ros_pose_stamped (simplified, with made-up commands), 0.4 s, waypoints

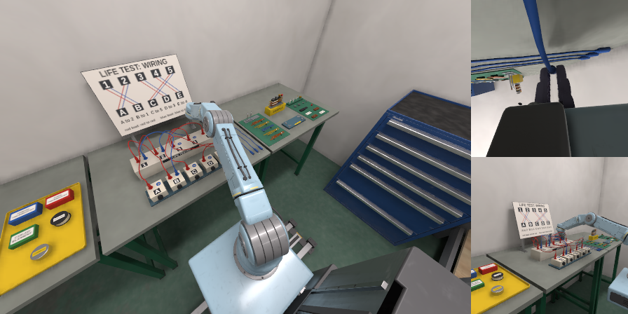R 794 -259 895, 26 -66 -71, 93 36 1, 10. Base. Camera 3 138 1497, 54 -40 -74, -60 -80 0
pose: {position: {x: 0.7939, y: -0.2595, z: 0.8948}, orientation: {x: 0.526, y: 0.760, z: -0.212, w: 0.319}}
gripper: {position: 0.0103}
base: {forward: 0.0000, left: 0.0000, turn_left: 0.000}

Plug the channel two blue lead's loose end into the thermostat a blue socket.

pose: {position: {x: 0.7816, y: -0.2381, z: 1.0550}, orientation: {x: 0.633, y: 0.685, z: -0.102, w: 0.347}}
gripper: {position: 0.0000}
base: {forward: 0.0000, left: -0.0002, turn_left: 0.000}
